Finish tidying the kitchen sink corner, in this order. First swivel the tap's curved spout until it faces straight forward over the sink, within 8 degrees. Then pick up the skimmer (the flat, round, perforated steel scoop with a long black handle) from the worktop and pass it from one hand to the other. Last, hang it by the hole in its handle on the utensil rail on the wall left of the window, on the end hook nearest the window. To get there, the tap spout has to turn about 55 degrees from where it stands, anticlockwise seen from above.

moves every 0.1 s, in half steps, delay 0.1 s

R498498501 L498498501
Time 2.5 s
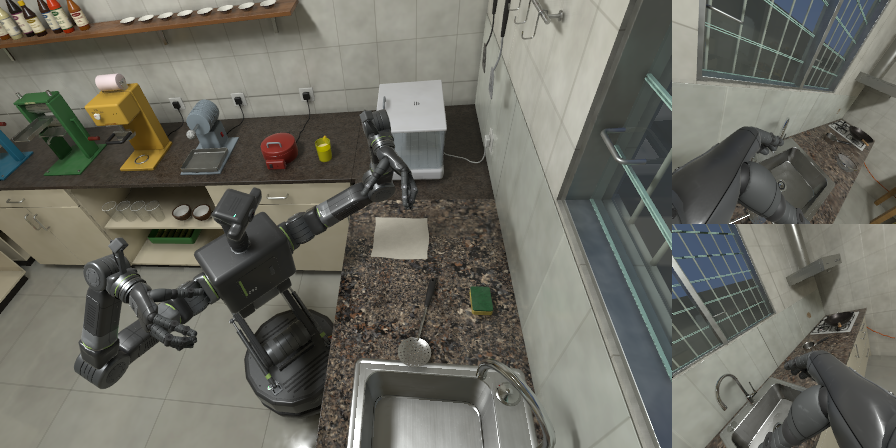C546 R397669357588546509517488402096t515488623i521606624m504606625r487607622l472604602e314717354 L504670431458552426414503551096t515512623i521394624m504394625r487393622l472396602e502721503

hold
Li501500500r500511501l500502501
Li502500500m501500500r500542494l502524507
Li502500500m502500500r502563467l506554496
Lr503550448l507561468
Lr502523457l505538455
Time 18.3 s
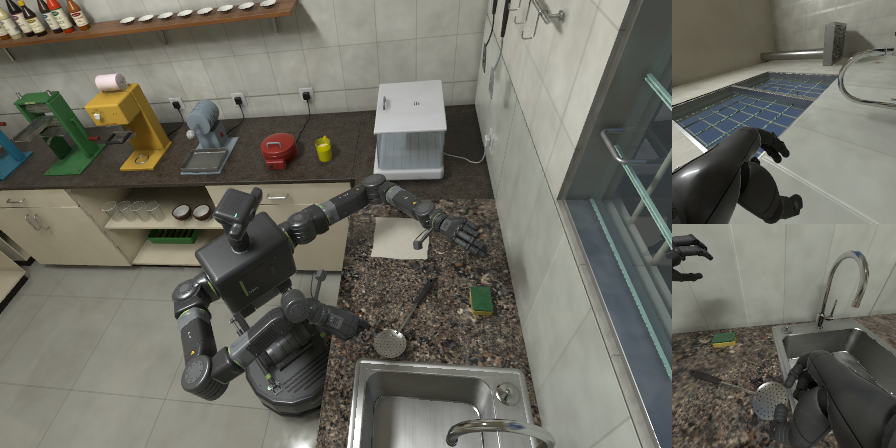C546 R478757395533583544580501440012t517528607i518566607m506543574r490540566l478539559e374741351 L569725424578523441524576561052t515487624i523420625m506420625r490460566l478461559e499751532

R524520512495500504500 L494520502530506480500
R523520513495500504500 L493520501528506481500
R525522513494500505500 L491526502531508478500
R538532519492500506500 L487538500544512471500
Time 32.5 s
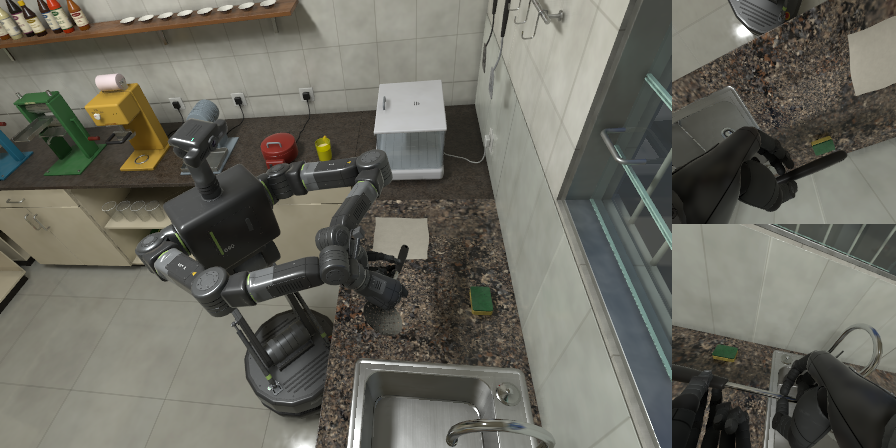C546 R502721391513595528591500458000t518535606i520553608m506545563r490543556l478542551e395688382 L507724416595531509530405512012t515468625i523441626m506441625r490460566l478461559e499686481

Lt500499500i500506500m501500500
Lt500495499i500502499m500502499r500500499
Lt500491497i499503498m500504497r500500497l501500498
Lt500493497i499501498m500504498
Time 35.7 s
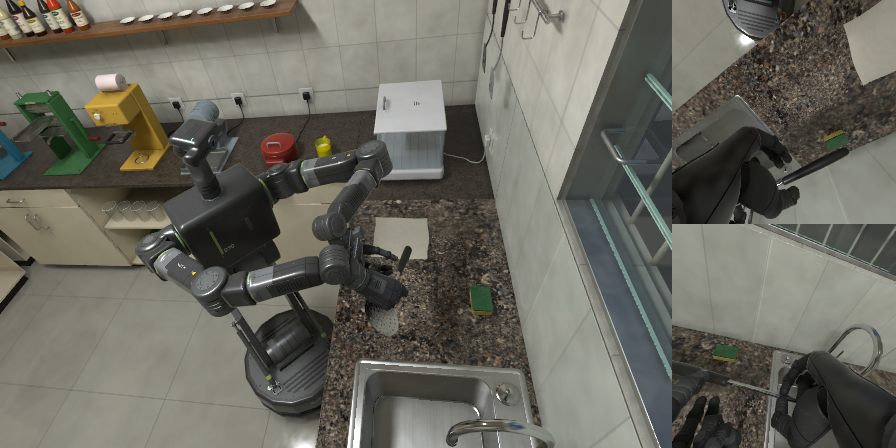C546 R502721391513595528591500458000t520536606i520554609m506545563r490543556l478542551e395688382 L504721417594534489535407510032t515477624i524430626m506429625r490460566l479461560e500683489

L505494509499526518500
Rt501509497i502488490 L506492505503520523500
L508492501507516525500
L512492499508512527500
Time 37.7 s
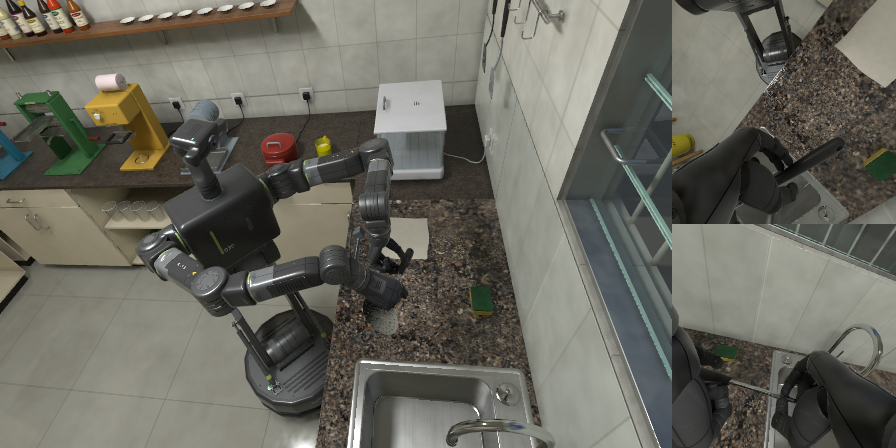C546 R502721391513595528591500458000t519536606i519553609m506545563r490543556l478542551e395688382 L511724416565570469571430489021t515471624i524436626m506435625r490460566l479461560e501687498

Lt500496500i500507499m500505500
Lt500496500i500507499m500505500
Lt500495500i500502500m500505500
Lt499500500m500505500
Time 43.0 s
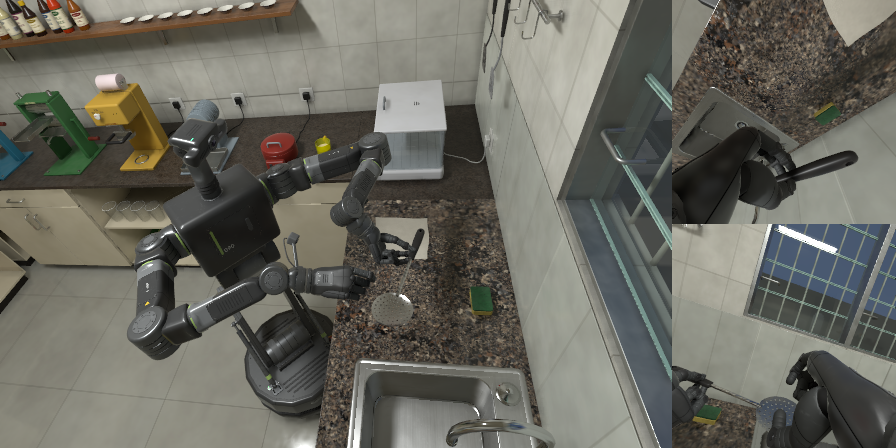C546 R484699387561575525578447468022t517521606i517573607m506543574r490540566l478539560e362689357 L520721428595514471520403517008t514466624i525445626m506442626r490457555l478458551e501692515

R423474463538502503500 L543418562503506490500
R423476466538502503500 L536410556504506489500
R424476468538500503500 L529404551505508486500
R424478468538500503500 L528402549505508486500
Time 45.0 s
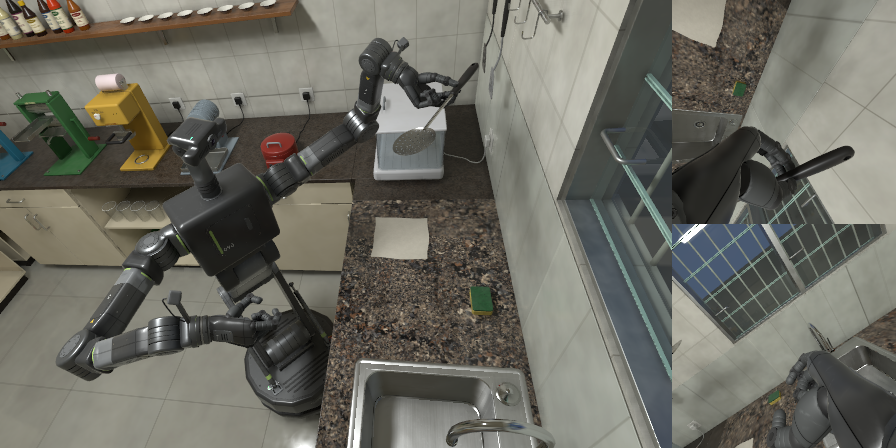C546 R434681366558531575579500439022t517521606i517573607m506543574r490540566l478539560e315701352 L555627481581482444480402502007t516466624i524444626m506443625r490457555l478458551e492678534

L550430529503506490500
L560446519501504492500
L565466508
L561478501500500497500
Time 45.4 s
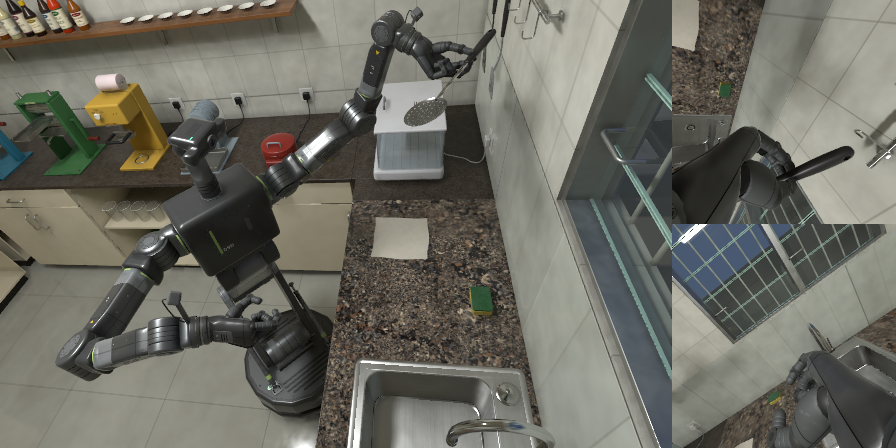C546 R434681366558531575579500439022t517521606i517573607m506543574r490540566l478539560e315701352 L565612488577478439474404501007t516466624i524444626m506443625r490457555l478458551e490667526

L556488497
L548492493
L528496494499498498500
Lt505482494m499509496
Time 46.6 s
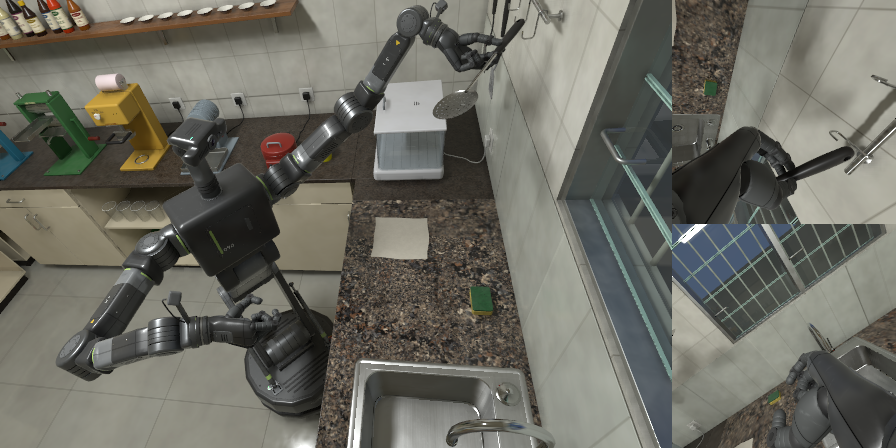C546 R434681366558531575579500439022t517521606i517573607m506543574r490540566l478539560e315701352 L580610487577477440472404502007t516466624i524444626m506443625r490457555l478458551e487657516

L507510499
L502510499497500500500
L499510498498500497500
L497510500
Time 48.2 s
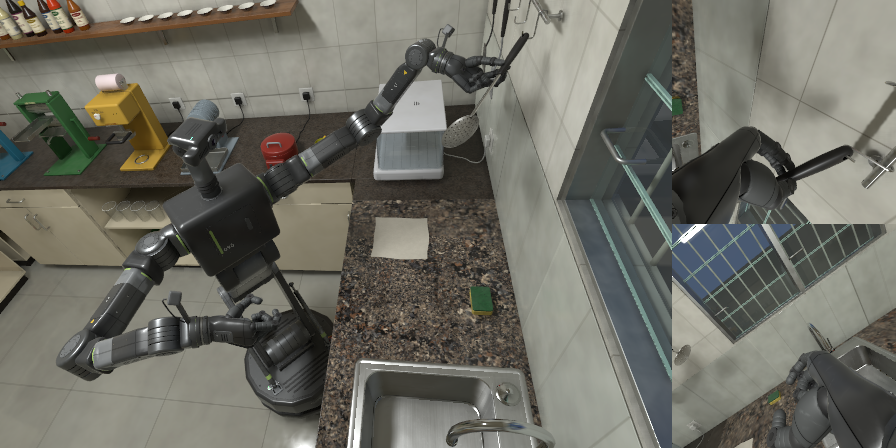C546 R434681366558531575579500439022t517521606i517573607m506543574r490540566l478539560e315701352 L586624490560461430445416499007t515466624i523444626m506443625r490457555l478458551e494682531

L515522516520508467500
L516520518520508467500
L519518518521506468500
L521514517521504468500
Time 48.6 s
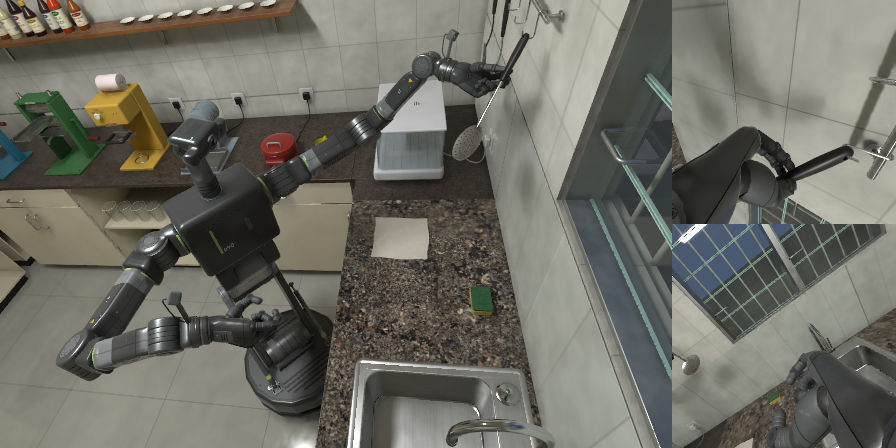C546 R434681366558531575579500439022t517521606i517573607m506543574r490540566l478539560e315701352 L589629493546459421427432493007t515466624i523444626m506443625r490457555l478458551e493688536

L522512516524504469500
L522512516522504470500
L519508515522502473500
L518506514522500476500
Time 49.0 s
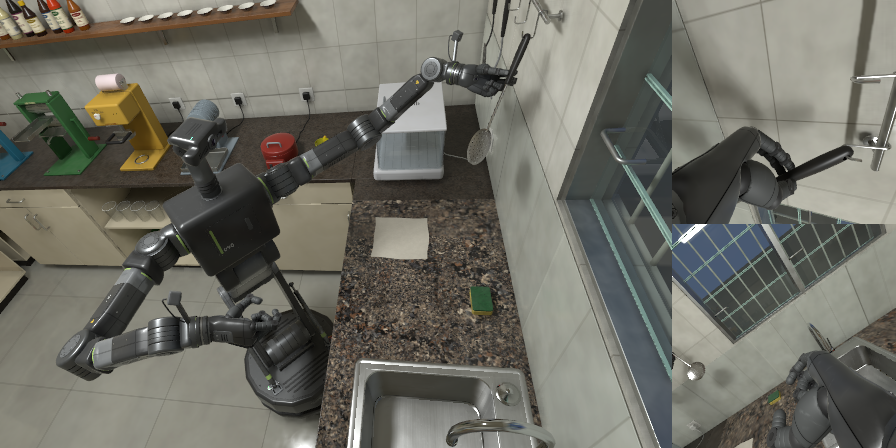C546 R434681366558531575579500439022t517521606i517573607m506543574r490540566l478539560e315701352 L594633496535463414414451486007t515466625i523444626m506443625r490457555l478458551e494688535

L514502512518500481500
L510502510515500483500
L508500507510500487500
L506500505508498491500
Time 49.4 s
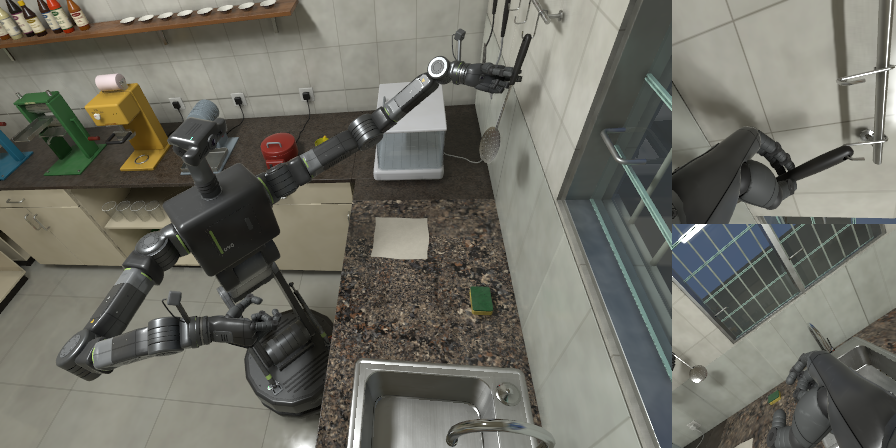C546 R434681366558531575579500439022t517521606i517573607m506543574r490540566l478539560e315701352 L597634499529470409408467481007t516466625i523444626m506443625r490457555l478458551e495686531

L502498503506498495500t502482494
hold
L497498500500500500500
hold
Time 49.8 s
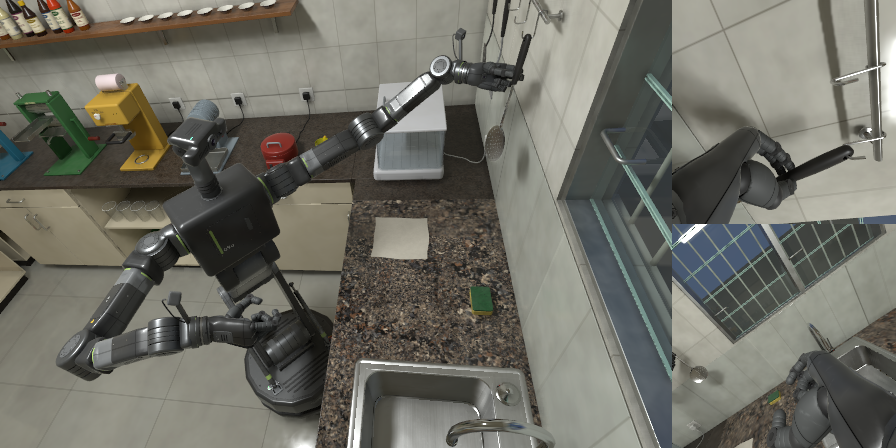C546 R434682366558531575579500439022t517521606i517573607m506543574r490540566l478539560e315701352 L599635500529473408406472479007t515466625i523444626m506443625r490457555l478458551e495684529

hold
Lt502486496i499507497m500506497
Lt501495499i500502499m500502499
Lt500501500i500499500m500499500
Lt500501500i499499500m500499500
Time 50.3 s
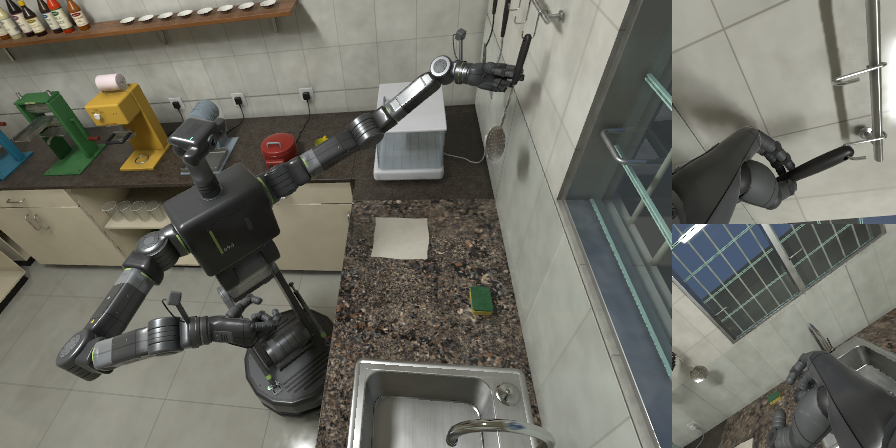C546 R434681366558531575579500439022t517521606i517573607m506543574r490540566l478539560e315701352 L599635500529473408406472479009t515467625i524444626m506442625r490457555l478458551e495684529

Lt500502500i499498500m500498500
Lt500502500i500498500m500498500
Lt500505500i500493500m500494500r500501501l500501501
Lt500509500i500488500m500490500r500501502
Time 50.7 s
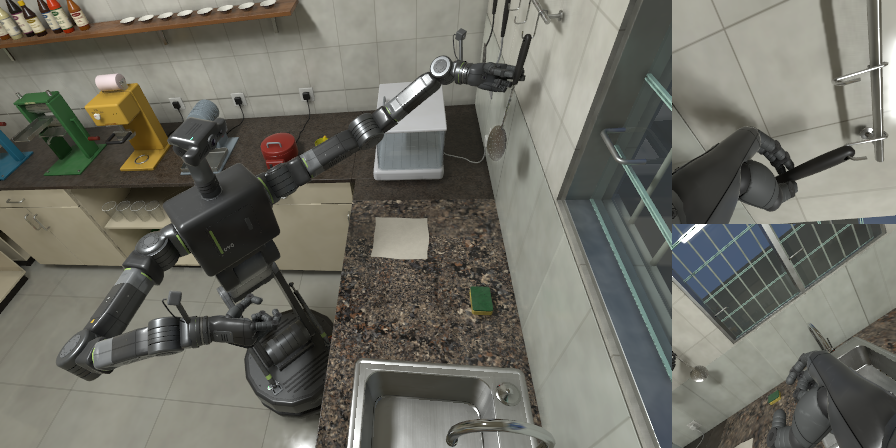C546 R434681366558531575579500439022t517521606i517573607m506543574r490540566l478539560e315701352 L599635500529473408406472479014t515469625i523441626m506440625r490457555l478458551e495684529

Lt500513499i500484499m500485500r500501505l501502505
Lt500513499i500485499m500485500r500501504l501501504
Lr500501506l501501506
Lm500496500r500501505l500501504
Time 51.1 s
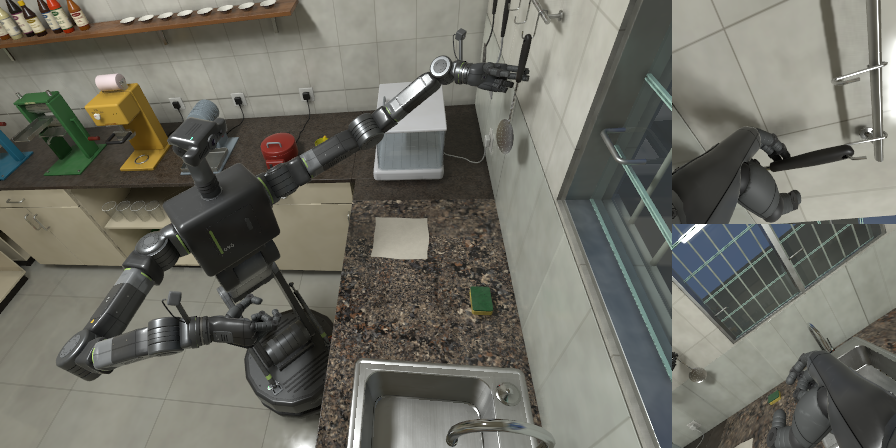C546 R434682366558531575579500439022t517521606i517573607m506543574r490540566l478539560e315701352 L599635500529473408406472479045t515483624i523423625m506423625r490459560l479460555e495684529

Lr500501505l500501504
Lr500500502
Lr500500501
hold
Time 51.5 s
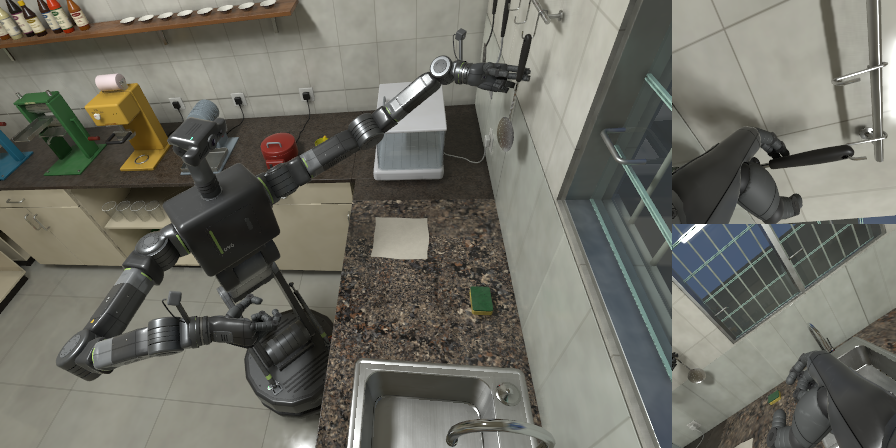C546 R434682366558531575579500439022t517521606i517573607m506543574r490540566l478539560e315701352 L599635500529473408406472479050t515486624i523421625m506421625r490460566l478461560e495684529

hold
hold
L494498502
L489502516
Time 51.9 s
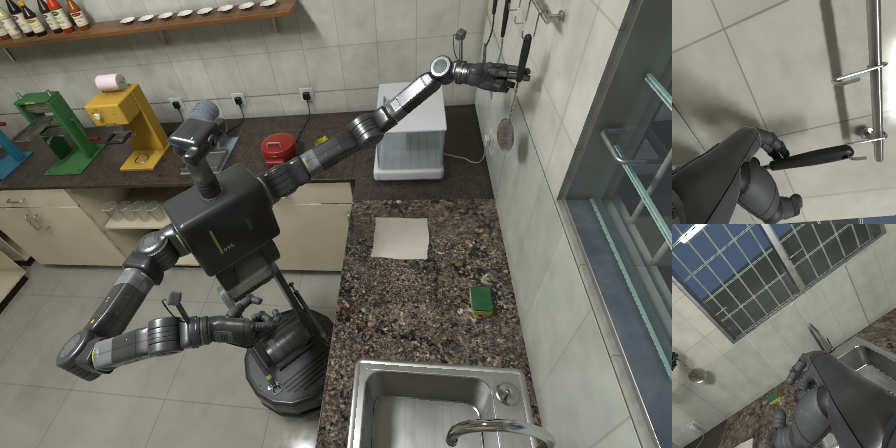C546 R434682366558531575579500439022t517521606i517573607m506543574r490540566l478539560e315701352 L599635500529473408406472479050t515486624i523421625m506421625r490460566l478461560e495684529

L486506531
L482508539
L479508542
L471512540
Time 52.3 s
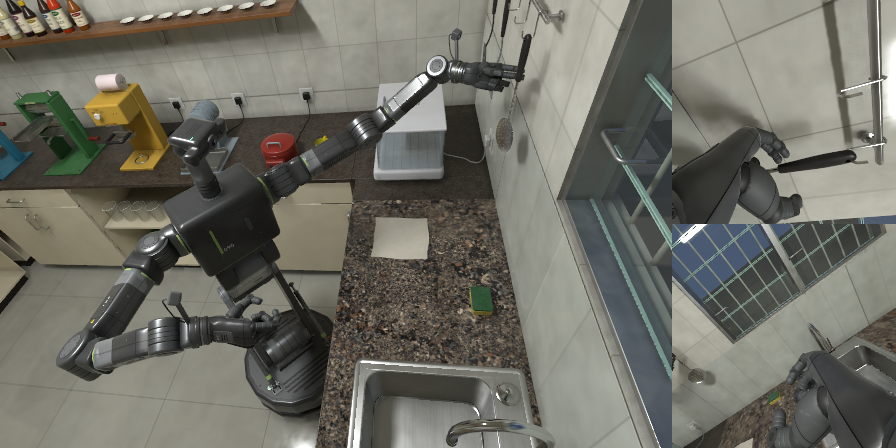C546 R434682366558531575579500439022t517521606i517573607m506543574r490540566l478539560e315701352 L597637506529473408406472479051t515486624i523421625m506421625r490460566l478461560e494686533

L461516541
L443520534
L428524528
L422528523e451562574
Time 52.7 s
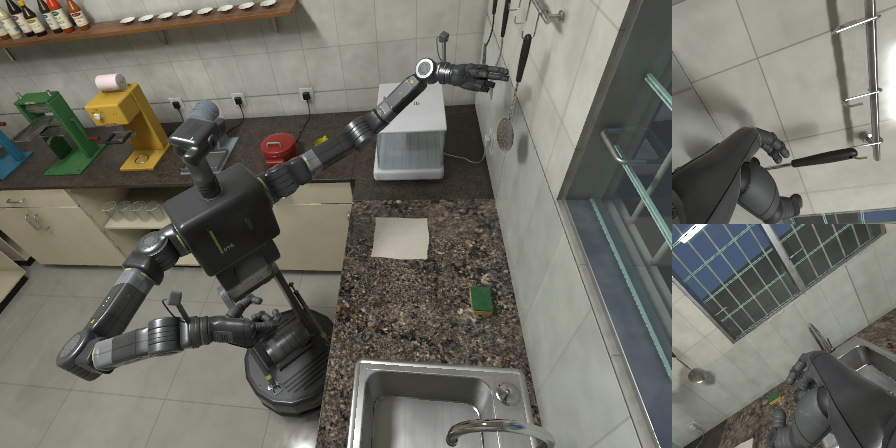C546 R434682366558531575579500439022t517521606i517573607m506543574r490540566l478539560e315701352 L588641513529473408407472478051t515486624i523421625m506421625r490460566l478461560e490695544

L419528520
L419528520e450556554
L421526519e450554546
L434524516
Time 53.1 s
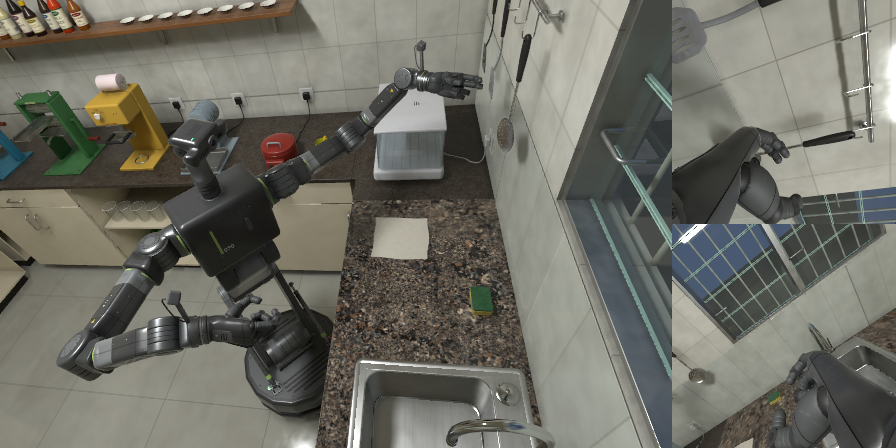C546 R433681366558531575579499439022t517521606i517573607m506543574r490540566l478539560e315701352 L572647518529473408407472478051t515486624i523421625m506421625r490460566l478461560e479707558

L447520513
L469510506
L487502500
hold
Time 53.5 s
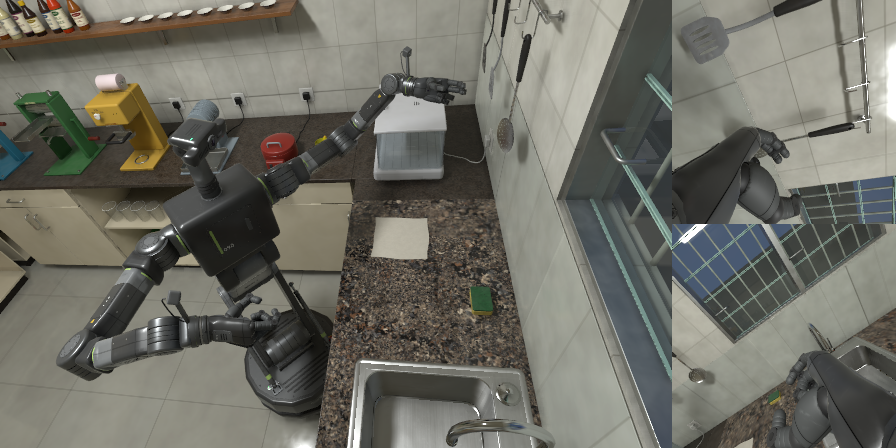C546 R433681366558531575579499439022t517521606i517573607m506543574r490540566l478539560e315701352 L563651520529473408407472479051t515486624i523421625m506421625r490460566l478461560e471714564

hold
hold
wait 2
L500498497
hold
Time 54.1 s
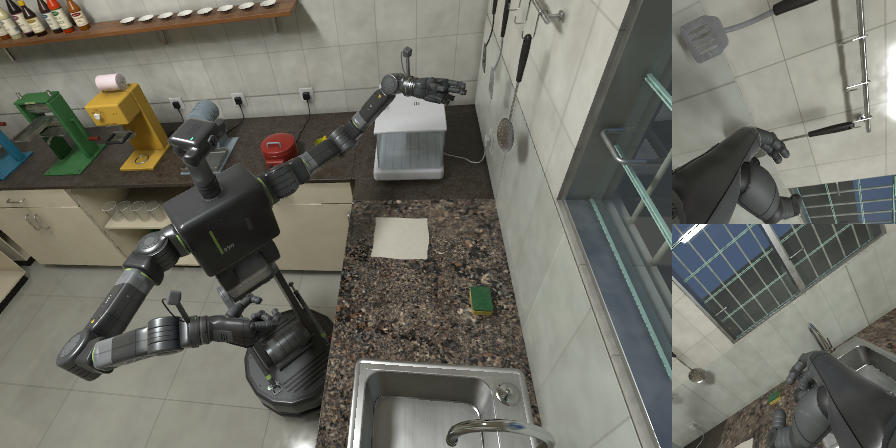C546 R434681366558531575579499439022t517521606i517573607m506543574r490540566l478539560e315701352 L563651520529473408406472479051t515486624i523421625m506421625r490460566l478461560e471714564

hold
hold
hold
hold
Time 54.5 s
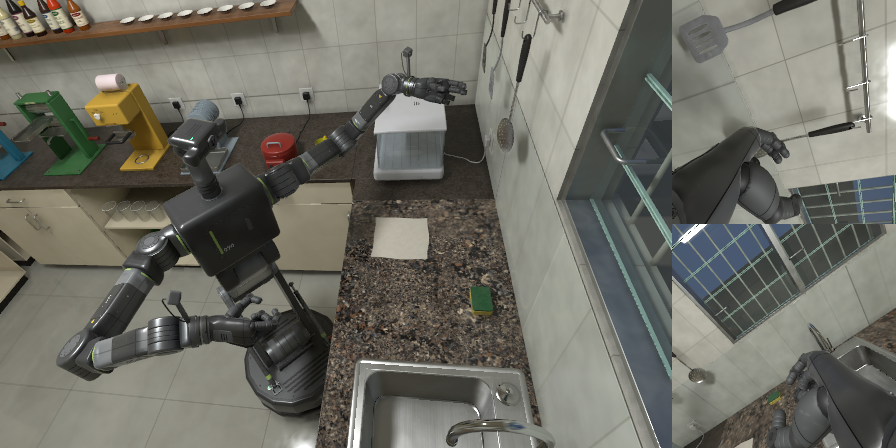C546 R434681366558531575579499439022t517521606i517573607m506543574r490540566l478539560e315701352 L563651520529473408406472479051t515486624i523421625m506421625r490460566l478461560e472714564

hold
hold
hold
hold
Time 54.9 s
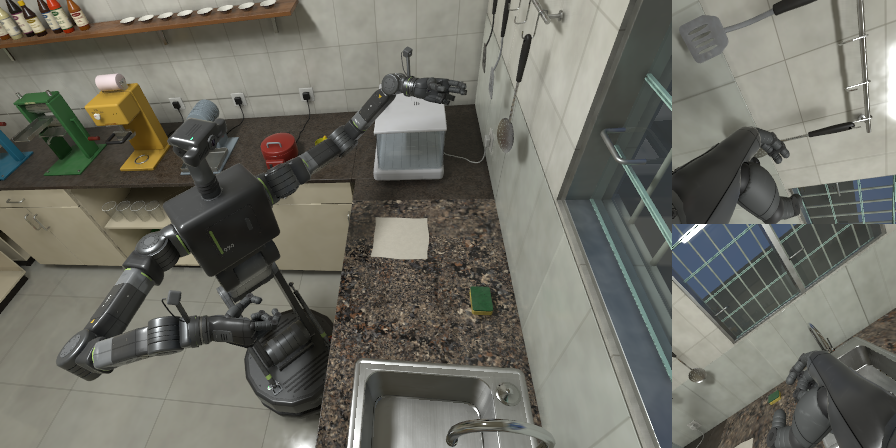C546 R434681366558531575579499439022t517521606i517573607m506543574r490540566l478539560e315701352 L563651520529473408406472479051t515486624i523421625m506421625r490460566l478461560e472714564

hold
hold
hold
hold
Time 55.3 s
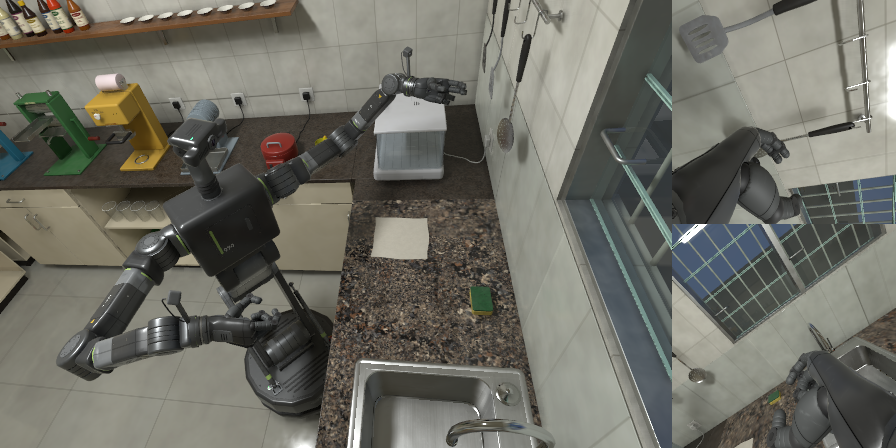C546 R434681366558531575579499439022t517521606i517573607m506543574r490540566l478539560e315701352 L563651520529473408406472479051t515486624i523421625m506421625r490460566l478461560e472714564

done
